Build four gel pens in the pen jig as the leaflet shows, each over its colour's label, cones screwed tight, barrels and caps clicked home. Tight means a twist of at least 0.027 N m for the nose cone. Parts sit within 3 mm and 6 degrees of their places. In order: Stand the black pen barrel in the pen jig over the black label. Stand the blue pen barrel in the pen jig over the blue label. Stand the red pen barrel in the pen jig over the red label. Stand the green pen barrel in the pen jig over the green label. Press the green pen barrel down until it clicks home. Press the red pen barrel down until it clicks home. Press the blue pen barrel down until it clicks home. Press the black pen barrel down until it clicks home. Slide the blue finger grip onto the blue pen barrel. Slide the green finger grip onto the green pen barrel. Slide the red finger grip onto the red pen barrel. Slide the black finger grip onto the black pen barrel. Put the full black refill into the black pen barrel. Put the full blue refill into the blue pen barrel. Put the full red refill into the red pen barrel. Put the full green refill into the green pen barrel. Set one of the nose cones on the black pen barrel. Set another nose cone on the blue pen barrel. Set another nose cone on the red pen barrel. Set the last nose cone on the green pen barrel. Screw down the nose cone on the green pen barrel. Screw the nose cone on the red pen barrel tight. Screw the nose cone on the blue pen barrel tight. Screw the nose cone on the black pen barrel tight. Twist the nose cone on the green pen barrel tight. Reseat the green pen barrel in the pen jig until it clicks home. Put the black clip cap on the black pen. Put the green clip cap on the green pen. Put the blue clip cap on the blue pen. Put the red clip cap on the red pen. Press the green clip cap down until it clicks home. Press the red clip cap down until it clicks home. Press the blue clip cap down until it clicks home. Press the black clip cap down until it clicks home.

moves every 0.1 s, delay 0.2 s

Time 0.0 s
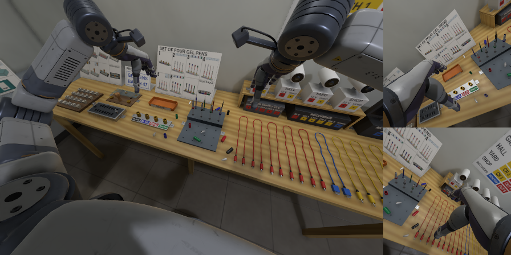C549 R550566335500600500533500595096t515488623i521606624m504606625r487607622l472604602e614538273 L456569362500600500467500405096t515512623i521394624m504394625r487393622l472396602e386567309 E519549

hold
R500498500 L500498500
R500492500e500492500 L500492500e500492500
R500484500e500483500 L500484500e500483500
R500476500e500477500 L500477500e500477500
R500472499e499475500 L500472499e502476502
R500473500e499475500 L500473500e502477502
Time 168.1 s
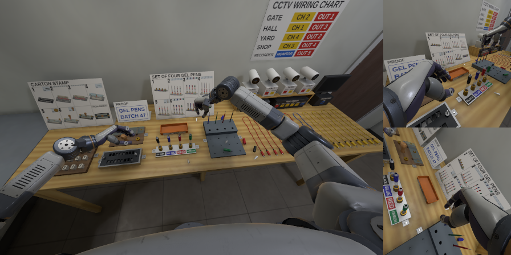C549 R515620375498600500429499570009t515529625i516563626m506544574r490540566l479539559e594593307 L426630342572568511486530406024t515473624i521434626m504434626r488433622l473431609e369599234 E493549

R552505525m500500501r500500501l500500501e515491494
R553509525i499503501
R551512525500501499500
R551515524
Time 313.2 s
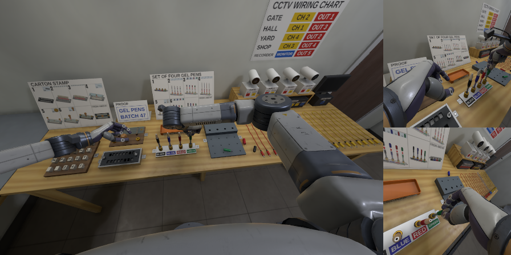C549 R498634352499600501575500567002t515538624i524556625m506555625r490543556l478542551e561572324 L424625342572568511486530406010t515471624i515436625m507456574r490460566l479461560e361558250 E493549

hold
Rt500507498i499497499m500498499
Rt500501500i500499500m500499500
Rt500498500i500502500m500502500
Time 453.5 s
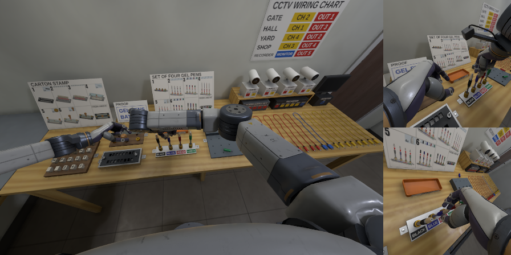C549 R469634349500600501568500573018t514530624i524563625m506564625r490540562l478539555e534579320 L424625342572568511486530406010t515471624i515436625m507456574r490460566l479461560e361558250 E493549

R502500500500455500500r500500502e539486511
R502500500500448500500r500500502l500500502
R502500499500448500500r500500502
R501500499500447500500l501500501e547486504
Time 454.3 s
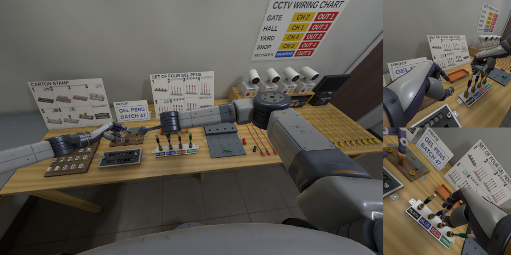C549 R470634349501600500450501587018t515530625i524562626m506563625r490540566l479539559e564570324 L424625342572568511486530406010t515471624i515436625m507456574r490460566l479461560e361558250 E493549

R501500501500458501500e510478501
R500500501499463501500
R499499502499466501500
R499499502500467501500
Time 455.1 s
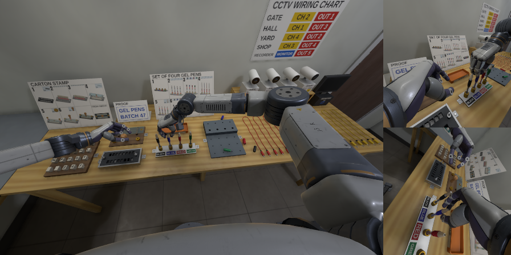C549 R470634349500600500400500503018t515530625i524562626m506563625r490540566l479539559e569567324 L424625342572568511486530406010t515471624i515436625m507456574r490460566l479461560e361558249 E493549

R499500500500450500500
R499500500500447500500
R499500500500447500500
R499500500500447499500
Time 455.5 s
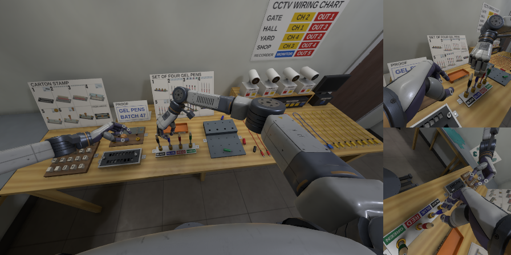C549 R470635350500600500425500434018t515530625i524562626m506563625r490540566l479539559e552576323 L424625342572568511486530406010t515471624i515436625m507456574r490460566l479461560e361558249 E493549

R499500500501450499500
R499499500501465499500
hold
hold
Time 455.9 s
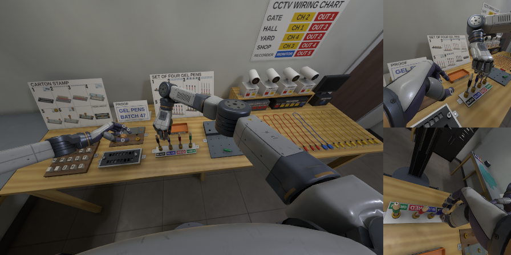C549 R469634349499600499479499402018t515530625i524562626m506563625r490540566l479539559e527574319 L424625342572568511486530406010t515471624i515436625m507456574r490460566l479461560e361558250 E493549

hold
hold
hold
Rt500506500i500494500m500495500
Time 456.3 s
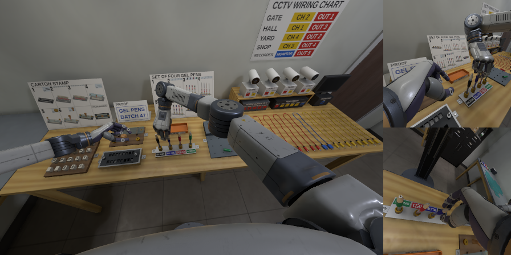C549 R469634350500600500482500402018t515530625i524562626m506563625r490540566l479539559e525574318 L424625342572568511486530406010t515471624i515436625m507456574r490460566l479461560e360558249 E493549

hold
Rt500506500i500494500m500494500
Rt500506500i500499500m500494500
Rt500506500i500500499m500494500
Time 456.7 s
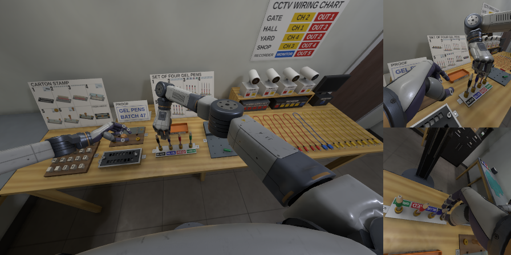C549 R469634350500600500482500402007t515536625i524558626m506558626r490540566l479539559e525574319 L424625342572568511486530406010t515471624i515436625m507456574r490460566l479461560e361558250 E493549

Rt501504498i499495498m500498498
Rt501510496i498490497m499496497r500500498l500500498
Rt502513494i498489497m499495496r500500497
Rr500500497l501500497
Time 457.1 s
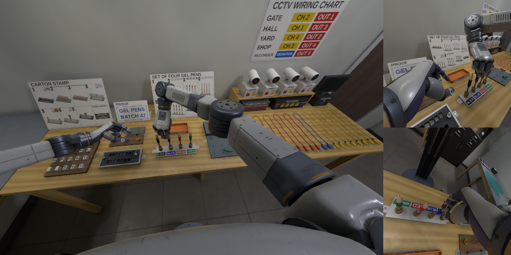C549 R469634350500600500482500402004t515538625i524558626m507556625r490540566l479539559e525574319 L424625342572568511486530406010t515471624i515436625m507456574r490460566l479461560e361558250 E493549

Rt502512496r500500497
R500500500500502500500m500495498r500500497l501501498
R500500500500518500500t502512496r500500497l500500498e528500509
R501500500500538500500
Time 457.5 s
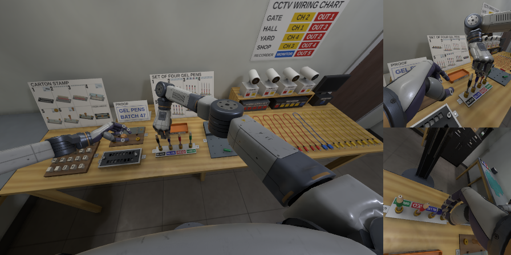C549 R469634350500600500481500402002t515539624i524557626m506555624r490540562l479539556e525574318 L424625342572568511486530406010t515471624i515436625m507456574r490460566l479461560e361558250 E493549

R502500500500550500500t502514495i498490496r500501497l500500498
R502500500500553501500t502516494i497489496m500495498l500501498e570506508
R501500500500553501500t502518493m500494497r500501497l500501498
R500500500500553501500r500501498l500501498
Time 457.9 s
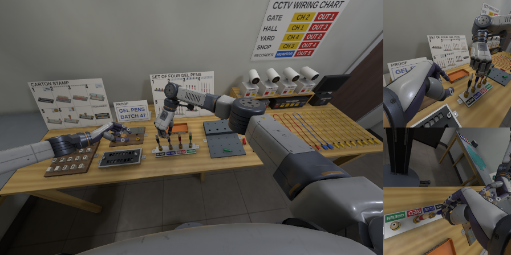C549 R469635350501600500429501430001t514539624i525556626m506554624r490541558l479540553e549576323 L424625342572568511486530406010t515471624i515436625m507456574r490460566l479461560e360558249 E493549

R500500499500549501500m500492496e543486500
R500500500500543501500
R500500500500539501500t505517494m499492496r499501499l500501499e518470502
R500500499500537501500e510474502
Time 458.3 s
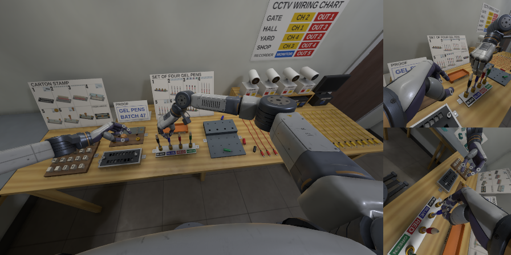C549 R470635349501600500400501491001t512539624i524556626m507555625r490542556l478541551e567571324 L424625342572568511486530406010t515471624i515436625m507456574r490460566l479461560e361558250 E493549

R500500499500535501500e507491500
R499500499500535500500t508517493r500501500e507512497
R500500500500537500500
R499500501500540500500
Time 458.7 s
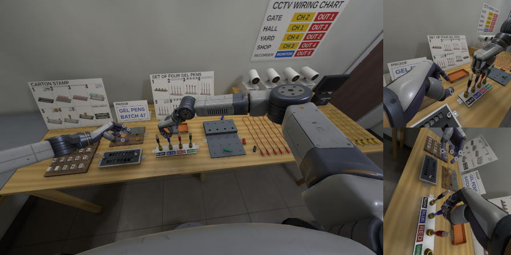C549 R470635349500600500408500540000t511540623i524555626m506554624r490543556l478542550e571567323 L424625342572568511486530406010t515471624i515436625m507456574r490460566l479461560e361558250 E493549

R499499501500544500500
R499499501500549500500t507516494
R498499501500552499500m500496498e466515501
R498500501500554499500
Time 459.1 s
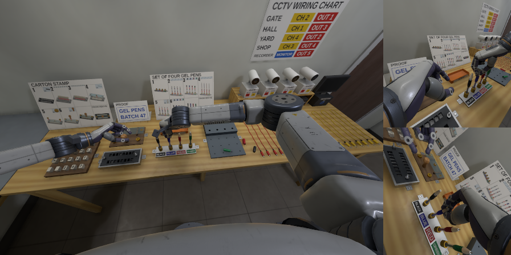C549 R470635349499600499447500585000t509541623i524555626m506552624r490543556l478542550e566574323 L424626342572568511486530406010t515471624i515436625m507456574r490460566l479461560e361558250 E493549

R498499500501554499500e452510499
R499499500500554499500
R499499500500553499500i498490496m500496498
R498500499499553499500e450508490
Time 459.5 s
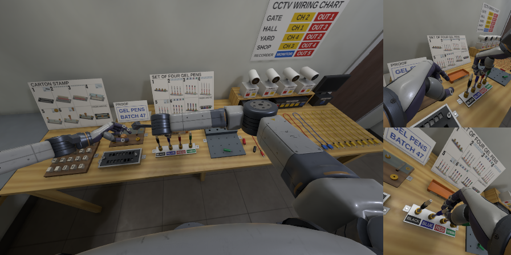C549 R470634349499600500519500598000t507543622i524554625m506551623r490543556l478542550e549578323 L424625342572568511486530406010t515471624i515436625m507456574r490460566l479461560e361558250 E493549

R497500498499542499500e459496493
R497499499500523499500
hold
Rt510513496
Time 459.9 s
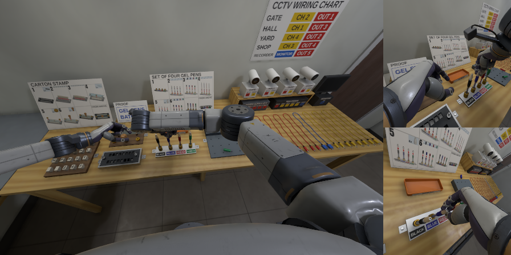C549 R470635349499600500567500574000t507544622i524552625m506554624r490543556l478542550e536580320 L424625342572568511486530406010t515471624i515436625m507456574r490460566l479461560e361558250 E493549

hold
Ri497493497
Rt510506498i499498498m500497498r500499502l500499501
Rt509494501i500506500m500505500r500499504l501499503
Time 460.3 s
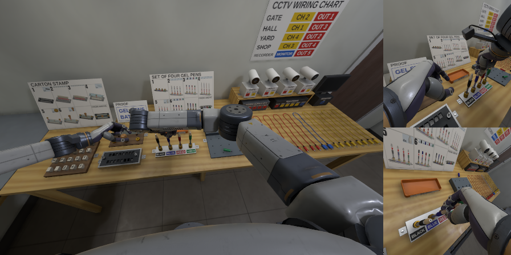C549 R470634349499600501569500572000t506544622i524552625m506554624r490543556l478542550e534579320 L424625342572568511486530406010t515471624i515436625m507456574r490460566l479461560e360558250 E493549

Rt507485503i501511501m500510501r500497507l501498507
Rt508484503i501511501m500510501r500498507l501499505
Rt508487502i499507501r500499505
Rt503495500i499503500m500502500l500500502
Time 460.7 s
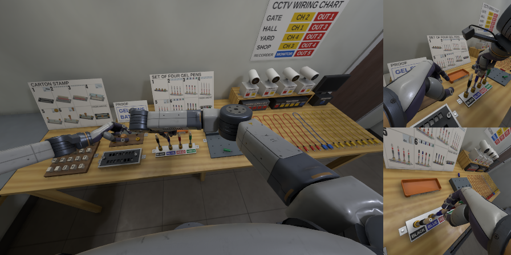C549 R469634349499600501569500573017t513531624i525563625m506563625r490540563l479540556e534579320 L424625342572568511486530406010t515471624i515436625m507456574r490460566l479461560e361558250 E493549

Rt501500500r500500502
R501500499t499502500
Rl500500501
hold
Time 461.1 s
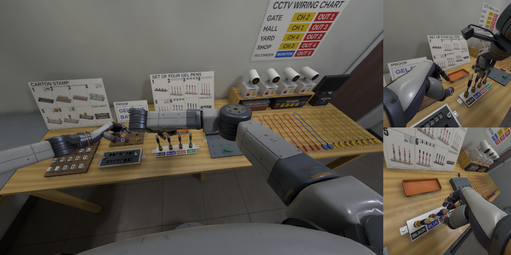C549 R469634349500600501569500573023t516527625i524566625m506565625r490540566l478540558e534579320 L424625342572568511486530406010t515471624i515436625m507456574r490460566l479461560e361558250 E493549

hold
Rl501499501
hold
R501500500
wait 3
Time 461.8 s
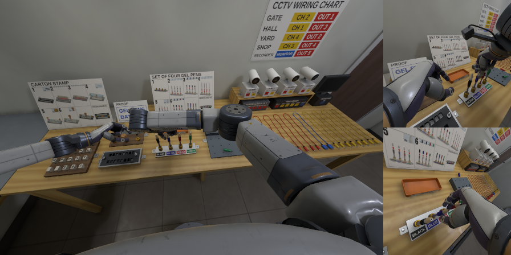C549 R470634349500600500569500573022t515528625i524566625m506565625r490540566l479539560e534579320 L424625342572568511486530406010t515471624i515436625m507456574r490460566l479461560e361558250 E493549

R500483500t500504499i500498499m500499499r500500499e500488503
R500469500499499500500t501508498i499496499m500497499r500500498l500501498e501472507
R498470500500493500500t500503499i500499500m500499500r500500499l500500499
R497484499500487499500t500506499i500498500m500497500r500500499l500500499
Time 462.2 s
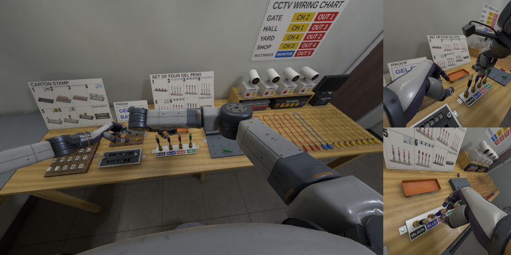C549 R470629349499600500568500573017t515532624i523564625m506564624r490540566l479539559e534575321 L424625342572568511486530406010t515471624i515436625m507456574r490460566l479461560e361558249 E493549

R497494499500483499500t501510497i500495499m500495498r500500497l500500497
R497497501500481500500t500496501i500501500m500501500r500500501l500500501
R497500500500480500500m500503501
R497500500500480500500i500503501r500500502l500500502
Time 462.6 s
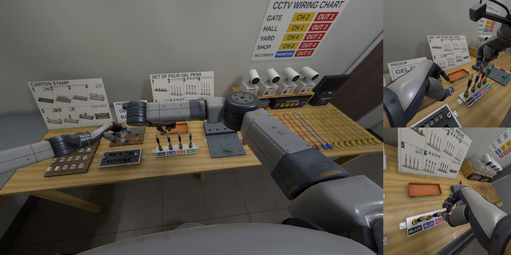C549 R469624349500600500554499584006t516540622i523560624m506560623r490540563l478539557e537570323 L424625342572568511486530406010t515471624i515436625m507456574r490460566l479461560e361558250 E493549

R497500500500480500500e514494503
R496499500499480501500
R497500499500480501500
R497500499500481500500
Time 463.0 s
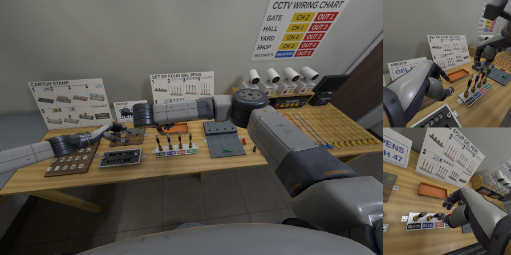C549 R467624349500600500525500597018t515530624i523564625m506564625r490540566l478539559e544568324 L424625342572568511486530406010t515471624i515436625m507456574r490460566l479461560e361558250 E493549

R497500500500481500500
R496500500500480500500
R497500500500480500500
R498500500500480500500
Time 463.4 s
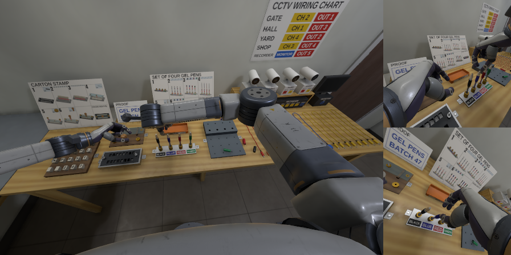C549 R466624349500600500501500600018t515530624i523564625m506564625r490540566l478539559e548567325 L424625342572568511486530406010t515471624i515436625m507456574r490460566l479461560e361558250 E493549

R498500500500481501500
R498500500500481501500
R498500500500480500500
R498500500500480500500
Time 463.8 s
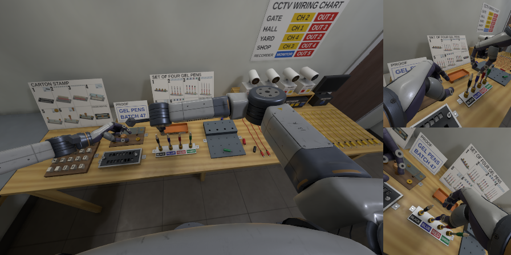C549 R464624348500600500470500595018t515530624i523564625m506564625r490540566l478539559e556567325 L424625342572568511486530406010t515471624i515436625m507456574r490460566l479461560e361558250 E493549

R498500500500480500500
R498500500500480501500
R498500500500481501500
R498500500499481500500
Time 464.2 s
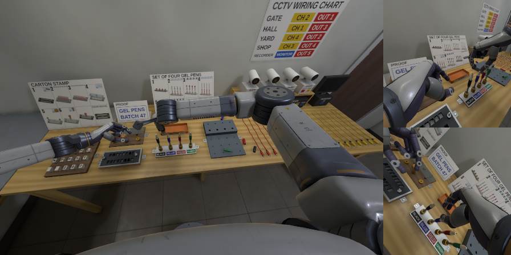C549 R464624348500600500444500583018t515530624i523564625m506564625r490540566l478539559e561566325 L424625342572568511486530406010t515471624i515436625m507456574r490460566l479461560e361558250 E493549

R498500500499480500500e507494500
R498499500500480500500
R498500500500481500500
R498500499500482500500
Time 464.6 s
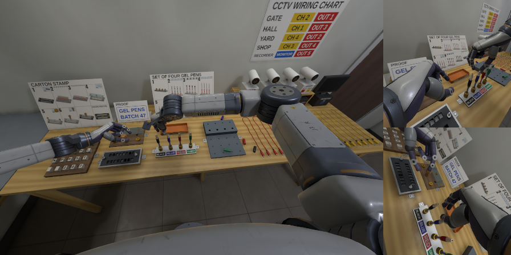C549 R463624348500600500426500567018t515530624i523564625m506564625r490540566l478539559e563565325 L424625342572568511486530406010t515471624i515436625m507456574r490460566l479461560e361558250 E493549

R499500500500488501500
hold
hold
hold
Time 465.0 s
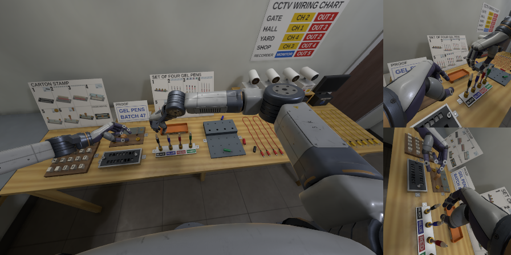C549 R462624348500600500413500550018t515530624i523564625m506564625r490540566l478539559e565565325 L424625342572568511486530406010t515471624i515436625m507456574r490460566l479461560e361558250 E493549

R499500500500493499500
R498500500500485499500
R497500501500480500500
R498500500500480501500
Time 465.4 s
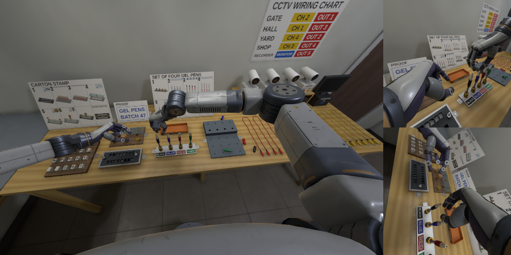C549 R462624348500600500409500541018t515530624i523564625m506564625r490540566l478539559e565565325 L424625342572568511486530406010t515471624i515436625m507456574r490460566l479461560e361558250 E493549

R498500500500480501500
R498500500500480500500
R498500500500480500500
R497500499500480500500
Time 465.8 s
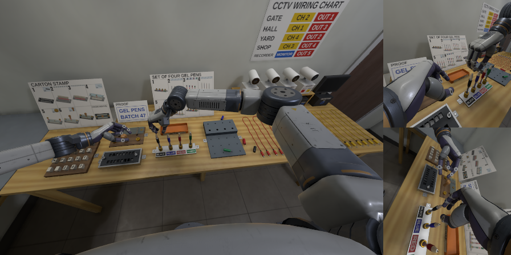C549 R461624348500600500401500514018t515530624i523564625m506564625r490540566l478539559e564568324 L424625342572568511486530406010t515471624i515436625m507456574r490460566l479461560e361558250 E493549

R498500500500480500500
R498500500500480500500
R498500500500480500500
R498500500500480500500e484502500
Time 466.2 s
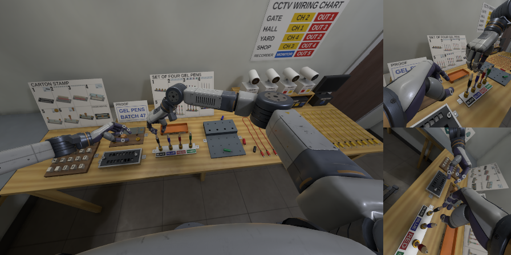C549 R460624348500600500401500489018t515530624i523564625m506564625r490540566l478539559e561571324 L424625342572568511486530406010t515471624i515436625m507456574r490460566l479461560e361558250 E493549

R497501500500480500500
R497500500500480500500
R497500499500480499500
R497500500500481499500
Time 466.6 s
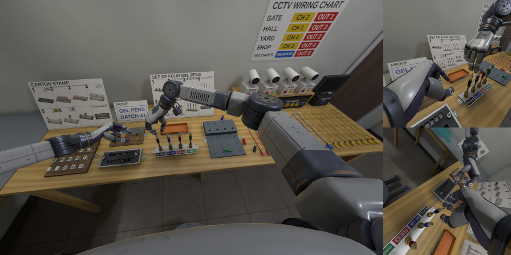C549 R459624348500600500407499462018t515530624i523564625m506564625r490540566l478539559e554572324 L424625342572568511486530406010t515471624i515436625m507456574r490460566l479461560e361558250 E493549

R496500500500481500500
R496500500500480500500
R495500500500480500500
R495500500501480500500
